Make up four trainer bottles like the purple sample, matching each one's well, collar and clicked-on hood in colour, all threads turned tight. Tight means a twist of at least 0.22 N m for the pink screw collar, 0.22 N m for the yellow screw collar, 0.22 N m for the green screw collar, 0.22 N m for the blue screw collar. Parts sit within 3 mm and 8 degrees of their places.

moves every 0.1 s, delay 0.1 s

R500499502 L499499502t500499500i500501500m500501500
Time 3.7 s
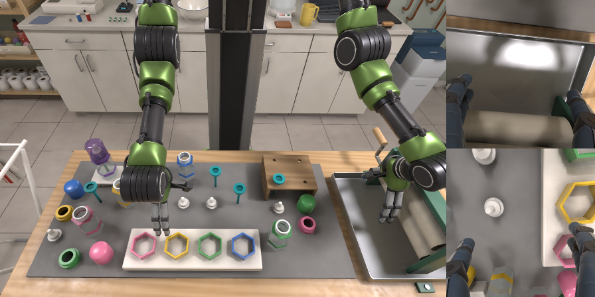C549 R460662332500600500502500400126t500425646i512574647m488574647e458575396 L615661343500600500498500600126t500575645i512426647m488426647e588577403

R500498498497500500500 L499498498497500499500
R500498492492501501500t500501500i500499500m500499500 L499498493493501497500
R500494484484503502500t500503501i500498501m500498501 L498494484486502494500t500497501i500502501m500502501
R501489476475505503500t500511504i500492503m500492503 L496487477478503491500t500491503i500507502m500507502
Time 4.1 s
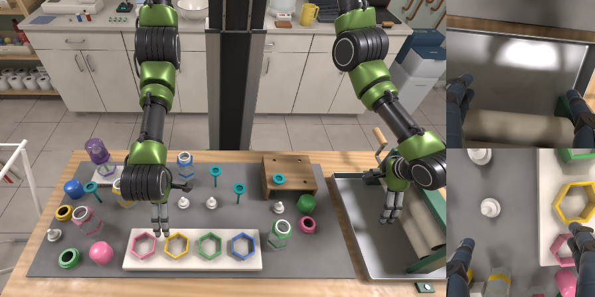C549 R460661330499600496502496400126t500426646i512573647m488573647e458576397 L615661341502600496498504600126t500574646i512427647m488427647e588578404

R501478478469507504500t500504500i500496500m500496500 L491476477472503489500t500497500i500501500m500501500
R501465486466508504500 L486464484469503488500t500492503i500507502m500507502
R500453498466509504500t500499497i500500498m500500498 L481453494469503488500t500500498i500501499m500501499
R500440512466511503500t500501499i500498499m500498499 L477442507469503488500t500499498i500502499m500502499
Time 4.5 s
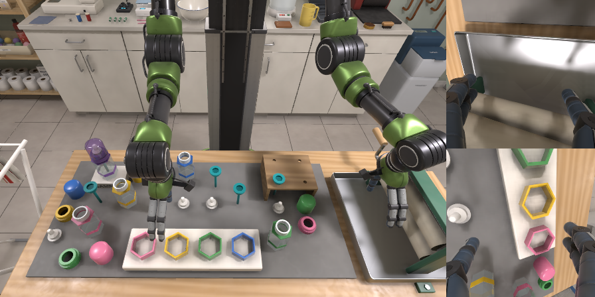C549 R461655322494593465496465407120t500431646i512568648m488568648e459587410 L612654334513594468504532595118t500567648i512432648m488432648e582588416

R498433521468513502500t500503499i500497499m500497499 L474435514470501490500i500501498m500501498
R494433525472516499500t500505500i500496500m500496500 L472436514473498494500t500498499i500502499m500502499
R487439521477521497500i500496500m500496500 L471444505478493500500t500495500i500504500m500504500
R478452512484527493500t500505500i500495500m500495500 L469459485483486507500t500495500i500505500m500505500
